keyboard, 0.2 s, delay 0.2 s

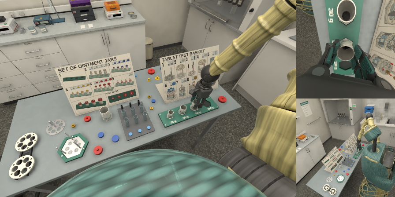R 298 653 492, 0 100 0, -9 0 100, 42. Base. Head -20 51. Camera 1603, 0 78 63, 100 0 0

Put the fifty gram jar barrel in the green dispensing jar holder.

> f1 x10
